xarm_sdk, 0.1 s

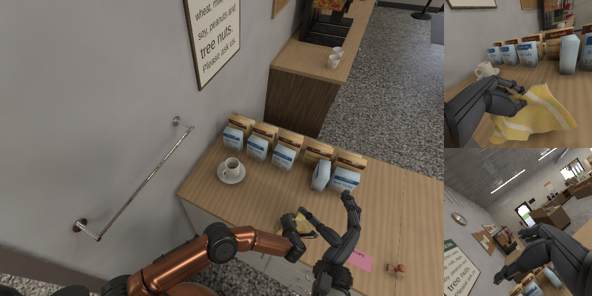R 417 -209 700, 69 72 5, 71 -69 10, 81, tips 13 -10 103, 18 89 104, 3 90 105, -11 90 102. L 605 -192 125, 49 -28 -82, -59 -80 -8, 0, tips 14 -37 102, 25 -49 105, 1 -49 105, -8 -37 46. Camera 153 -143 1147, 52 34 -78, 49 -87 -6
right.set_servo_cartesian([417.2, -209.0, 700.0, 62.0, -83.3, 164.1])
right.set_gripper_position(850)
right.move_thumb(12.5, -10.3, 103.3)
right.move_index(17.8, 89.0, 104.3)
right.move_middle(3.3, 89.6, 105.3)
right.move_ring(-10.6, 89.9, 102.2)
left.set_servo_cartesian([605.0, -191.7, 124.8, -174.3, -34.0, -39.6])
left.set_gripper_position(0)
left.move_thumb(14.3, -36.9, 102.3)
left.move_index(25.1, -48.8, 105.0)
left.move_middle(0.9, -48.7, 104.6)
left.move_ring(-8.4, -36.6, 46.4)

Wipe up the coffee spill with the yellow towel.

right.set_servo_cartesian([417.3, -208.4, 700.0, 62.2, -83.3, 163.9])
left.set_servo_cartesian([609.1, -170.8, 90.0, -174.5, -33.9, -36.8])
left.move_thumb(17.7, -65.7, 84.4)
left.move_index(17.0, -32.6, 97.2)
left.move_middle(4.4, -33.4, 96.2)
left.move_ring(-8.4, -36.2, 46.8)
